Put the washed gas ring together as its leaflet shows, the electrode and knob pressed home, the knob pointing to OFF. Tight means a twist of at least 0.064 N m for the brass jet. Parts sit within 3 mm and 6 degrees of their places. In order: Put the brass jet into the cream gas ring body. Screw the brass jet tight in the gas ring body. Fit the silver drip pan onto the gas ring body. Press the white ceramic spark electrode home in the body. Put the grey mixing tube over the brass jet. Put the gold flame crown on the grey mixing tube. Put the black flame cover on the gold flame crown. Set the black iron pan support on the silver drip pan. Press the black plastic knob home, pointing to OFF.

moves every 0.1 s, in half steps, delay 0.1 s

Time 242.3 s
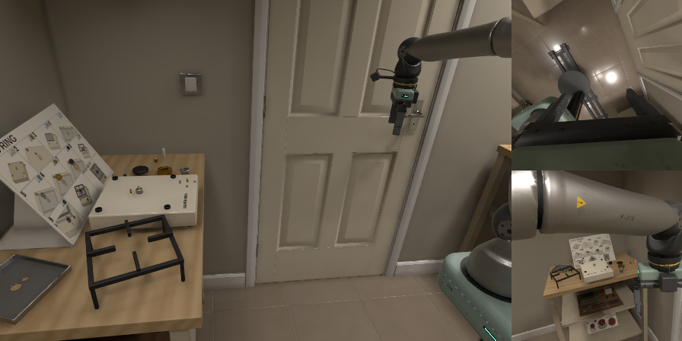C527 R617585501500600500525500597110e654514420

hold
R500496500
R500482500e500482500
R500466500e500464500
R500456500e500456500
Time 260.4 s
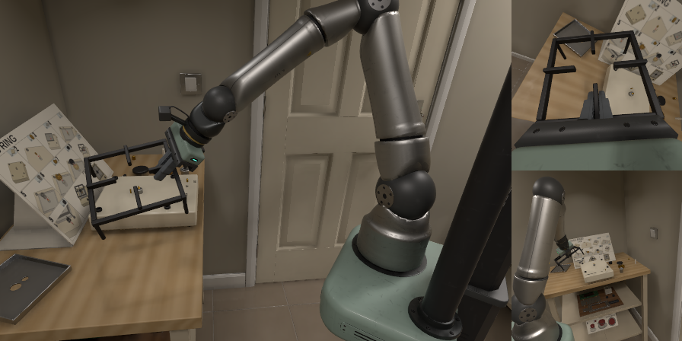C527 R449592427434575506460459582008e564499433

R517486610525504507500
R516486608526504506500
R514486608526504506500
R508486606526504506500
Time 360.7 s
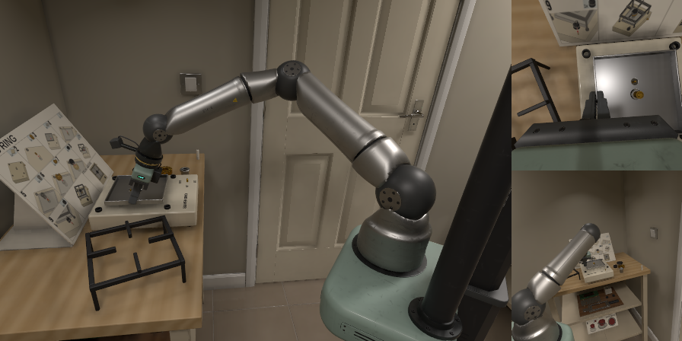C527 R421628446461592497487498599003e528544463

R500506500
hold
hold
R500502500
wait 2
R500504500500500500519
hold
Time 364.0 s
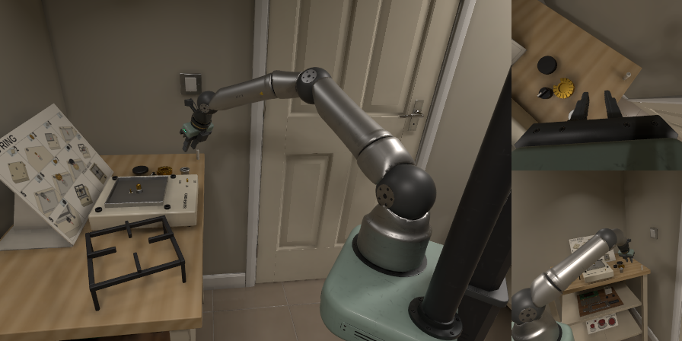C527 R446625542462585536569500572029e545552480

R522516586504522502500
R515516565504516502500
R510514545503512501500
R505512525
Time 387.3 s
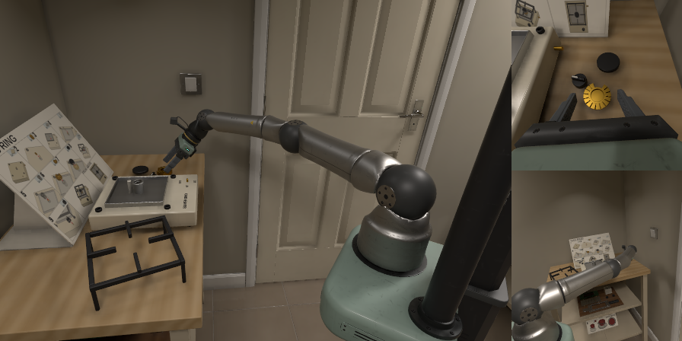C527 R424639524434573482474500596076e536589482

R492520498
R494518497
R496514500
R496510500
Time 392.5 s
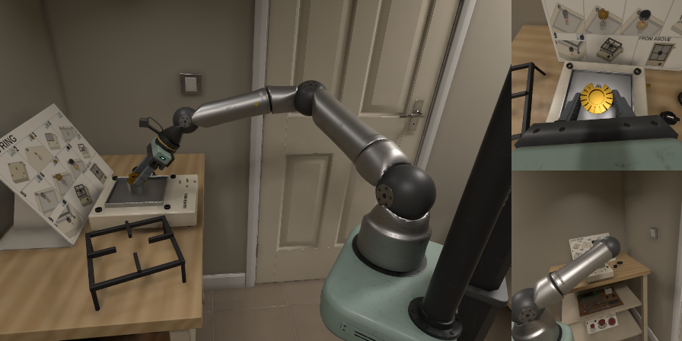C527 R419621465436574478467500594057e544559482

hold
R500502500
R500502500502500499500
hold
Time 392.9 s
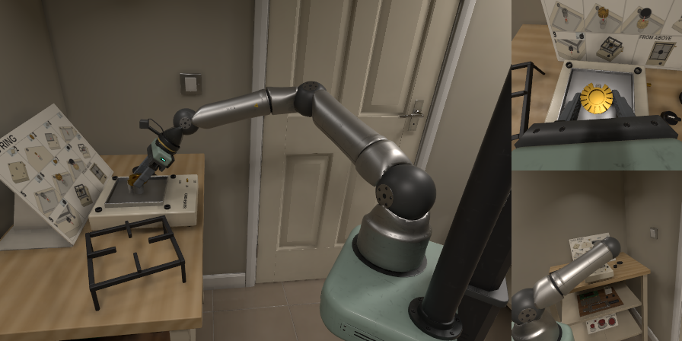C527 R419621465436573478467500594057e545559482

hold
R500502500500500500512
hold
hold
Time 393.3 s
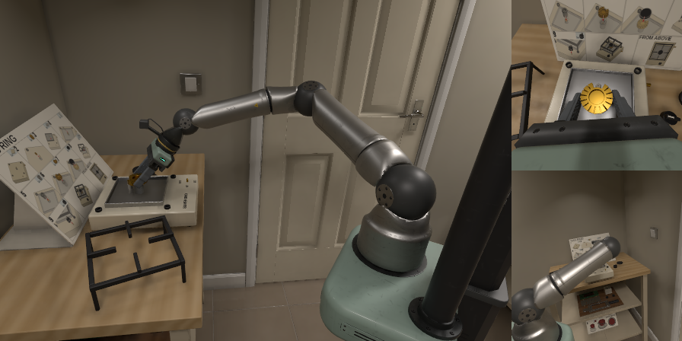C527 R419622465436574478467499594069e545559482

hold
R500500500
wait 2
R503494501
R505488501
R506476503500504500500
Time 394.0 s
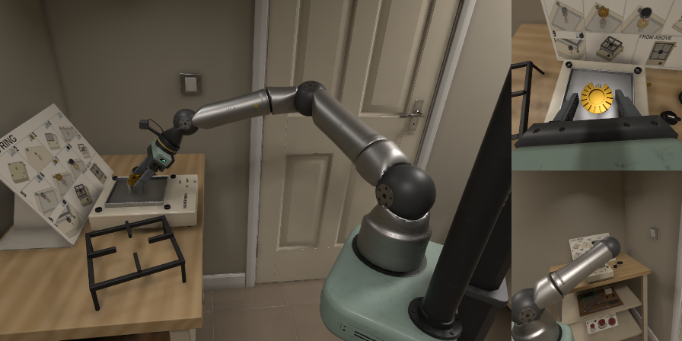C527 R419621465436574478467499594069e545558482

R508464507500508500500
R513454518498514501500
R516452535499522503508
R513460555499532503500
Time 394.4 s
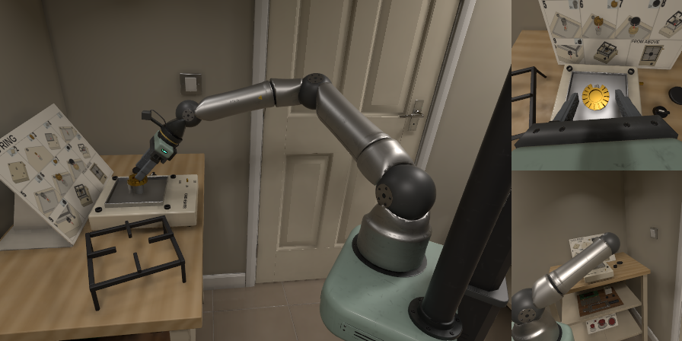C527 R421612468434573484476500597069e549549481

R504472571499536503500
R492490586499538503500
R481506594500540504500
R469520594502540503500
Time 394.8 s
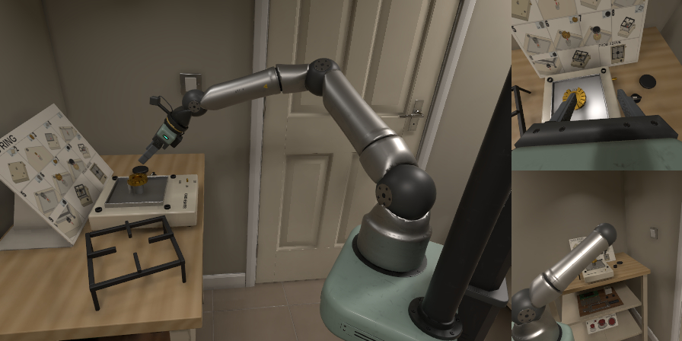C527 R421608485430572502504500600077e548542476

R461534589502540503500
R459548581502542503500
R460558579502542503500
R461564576502540503500
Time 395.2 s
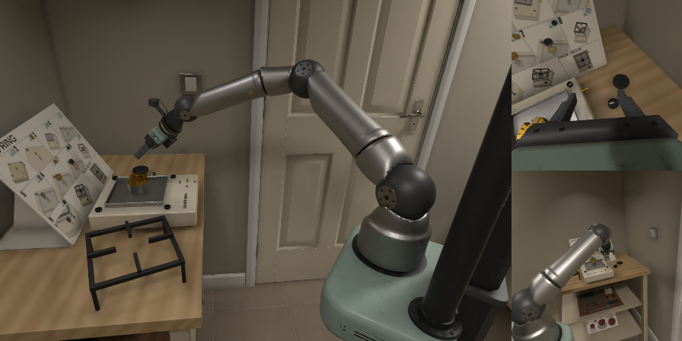C527 R412616504433570525534500594077e533546469

R461568573502540503500
R465564564504536502500
R470558556504532502500
R475548545504524502500
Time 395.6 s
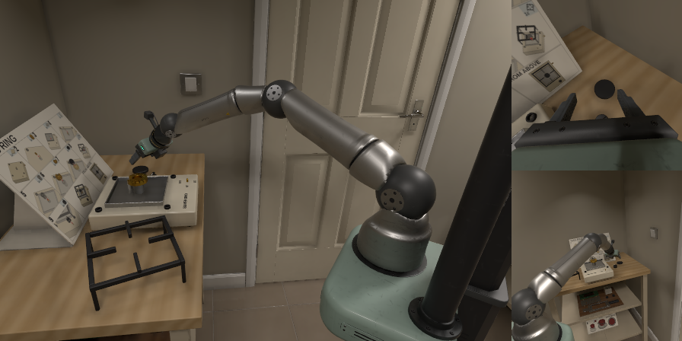C527 R404630520441568543559500581077e517563462

R482538529503516501500
R490526515
R495514507
hold
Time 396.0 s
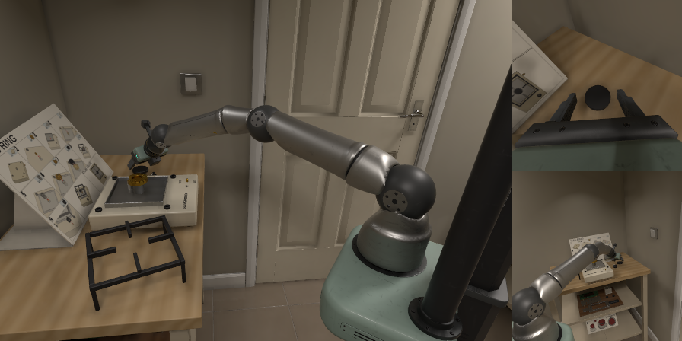C527 R401637525445567550567500574077e512573460

R500502500
hold
hold
R498504501
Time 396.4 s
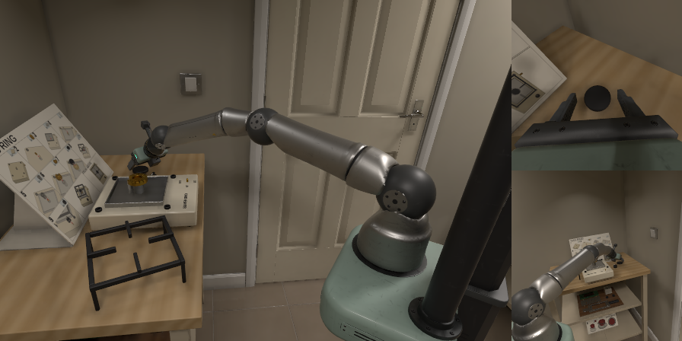C527 R401637525445567550567500574077e512573460

R497508502
R496514505
R496518505
R494516506
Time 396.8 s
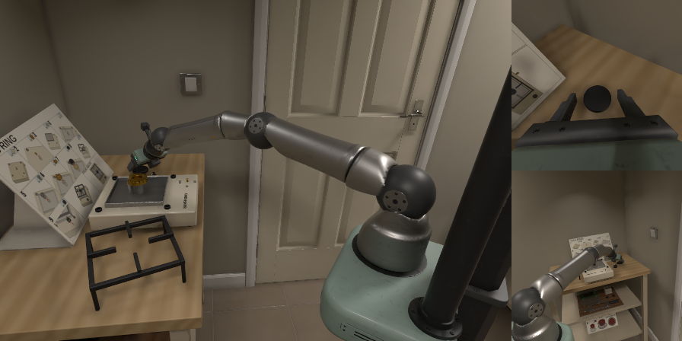C527 R400640526445567550567500574077e511578459

R494514506
R498512504
R498508501
hold
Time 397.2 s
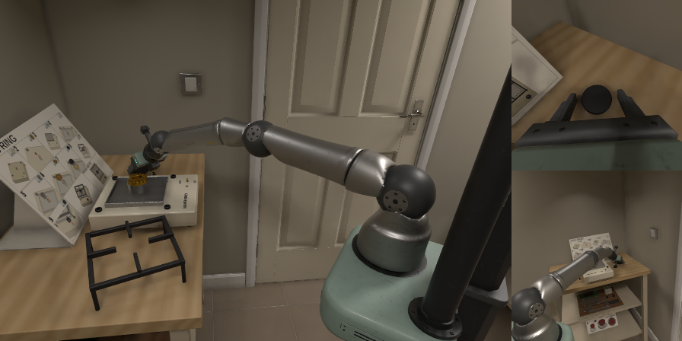C527 R399643527445567550567500574077e510582458

hold
R499500498500500500460
R500500500500500500460
R500500500500500500460
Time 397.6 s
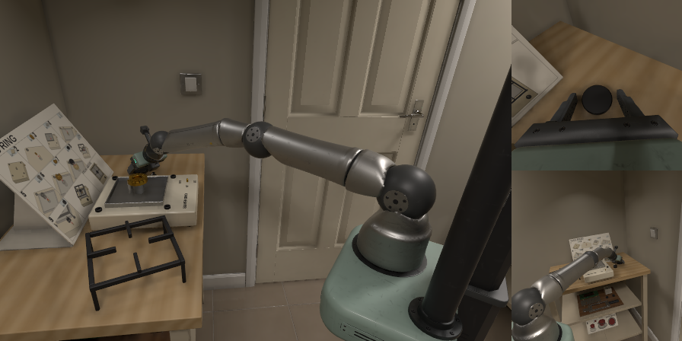C527 R399643527445567550567500574057e510582458

R500500500500500500490
R500500500500500500490
R500500500500500500490
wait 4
R500494500
R499486498
R501470490
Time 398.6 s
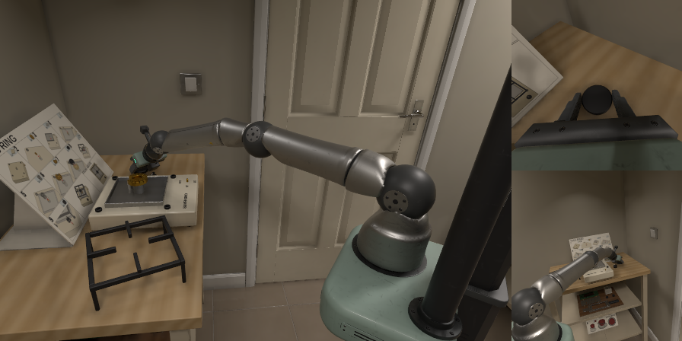C527 R399641527445567550567500574057e510581458

R507456480500496500500
R512440465500492500500
R516430452498490501500
R518424439500488500500
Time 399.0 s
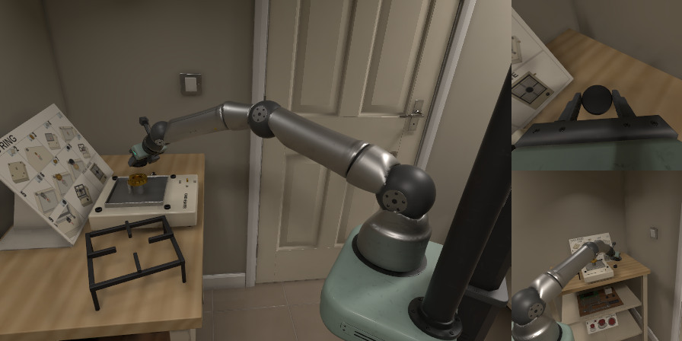C527 R401629519442567547563500578057e515562460

R521422432499486498500e534392483
R523426427499486498500e535400477
R522434423500486500500
R523452415500486500500
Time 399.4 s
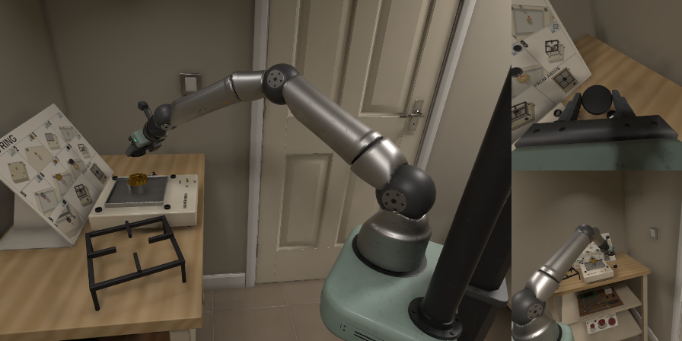C527 R406613504438567541555500584057e523540456

R526468409500486500500
R526486402500486500500
R529498398499486498500
R529504402499486498500
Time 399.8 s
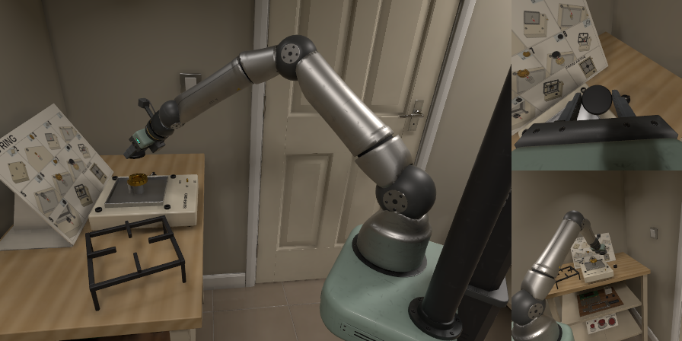C527 R413609482434567534545500589057e528524444

R528506412500488500500
R521510432500490500500
R514512453
R508510477498498501500
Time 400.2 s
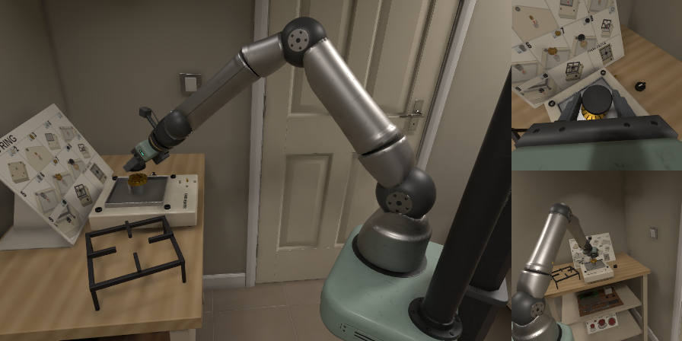C527 R418611467431567529539500592057e530517435

R503506489500498500500
R501504497
hold
hold
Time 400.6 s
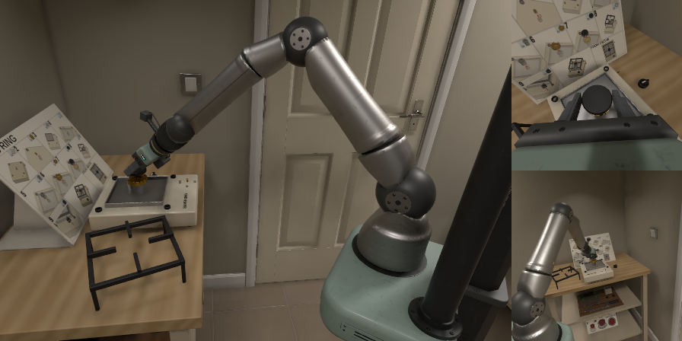C527 R419612466431567528538500593057e530518436

R500500500
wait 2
R500504500
R500508500
R500512500499500498500
R500516500
